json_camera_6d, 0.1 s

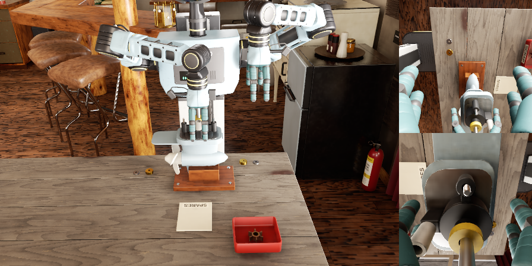R -1 -18 1104, 3 88 47, 1 -47 88, 111, tips 18 -64 131, 19 63 132, -19 64 132, -19 -63 132. L 174 -134 1072, 4 88 48, -2 48 -88, 112, tips 19 66 131, 19 -66 131, -19 -65 131, -19 65 131. Base. Camera 714, -4 -88 -48
{"right": {"position": [-0.001, -0.018, 1.104], "rotation": [-0.999, 0.025, 0.024, 0.009, -0.473, 0.881], "gripper": 0.111, "thumb": [0.018, -0.064, 0.131], "index": [0.019, 0.063, 0.132], "middle": [-0.019, 0.064, 0.132], "ring": [-0.019, -0.063, 0.132]}, "left": {"position": [0.174, -0.134, 1.072], "rotation": [0.999, -0.031, -0.034, -0.015, 0.479, -0.878], "gripper": 0.112, "thumb": [0.019, 0.066, 0.131], "index": [0.019, -0.066, 0.131], "middle": [-0.019, -0.065, 0.131], "ring": [-0.019, 0.065, 0.131]}, "base": [0.000, 0.000, 0.000]}

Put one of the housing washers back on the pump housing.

{"right": {"position": [-0.001, -0.019, 1.104], "rotation": [-0.999, 0.025, 0.024, 0.009, -0.473, 0.881], "gripper": 0.112, "thumb": [0.018, -0.064, 0.131], "index": [0.019, 0.064, 0.131], "middle": [-0.019, 0.064, 0.131], "ring": [-0.019, -0.064, 0.131]}, "left": {"position": [0.174, -0.135, 1.073], "rotation": [0.999, -0.032, -0.034, -0.015, 0.478, -0.878], "gripper": 0.112, "thumb": [0.019, 0.065, 0.131], "index": [0.019, -0.064, 0.131], "middle": [-0.019, -0.064, 0.131], "ring": [-0.019, 0.064, 0.131]}, "base": [0.000, 0.000, 0.000]}
